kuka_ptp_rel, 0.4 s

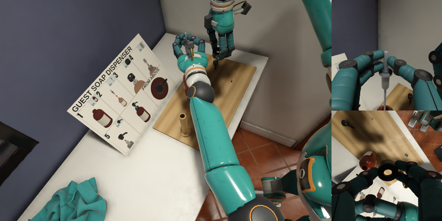R joints -9 116 53 104 120 -105 -79, 354 -392 311, 1 0 -100, -38 93 -1, 27, tips 0 -22 145, 12 22 146, -12 22 146. L joints 116 2 -77 59 -127 -3 -47, 450 -436 334, 13 -99 -1, -99 -13 -1, 3, tips 0 9 145, 12 -12 146, -12 -11 146. Torso joints 450. Base. Camera 431 97 765, 16 -51 -84, -98 -3 -17

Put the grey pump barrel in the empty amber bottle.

R: PTP_REL {A1 0.30, A2 -0.88, A3 0.17, A4 2.17, A5 0.07, A6 0.28, A7 1.59}
R: GRIP(12.1)
L: PTP_REL {A1 1.40, A2 -2.01, A3 -1.31, A4 -3.03, A5 0.66, A6 -1.21, A7 0.98}
L: GRIP(0.0)
